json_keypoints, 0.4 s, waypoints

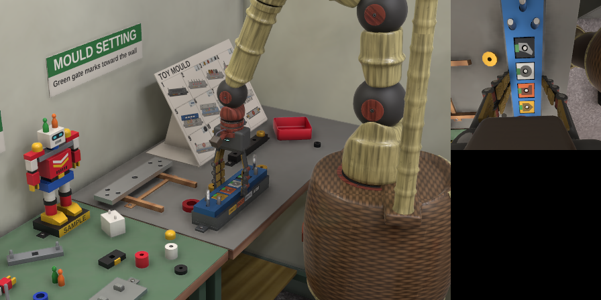R 411 -135 63, 0 0 -100, -93 37 0, 66. Base. Camera 149 1698 1017, 14 -90 -42, -99 -15 0
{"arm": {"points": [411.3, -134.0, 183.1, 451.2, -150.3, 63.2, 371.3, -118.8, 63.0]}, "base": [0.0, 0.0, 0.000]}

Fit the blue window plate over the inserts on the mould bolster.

{"arm": {"points": [411.1, -134.2, 181.5, 458.2, -153.2, 61.7, 364.2, -116.3, 61.4]}, "base": [0.1, -0.2, 0.000]}
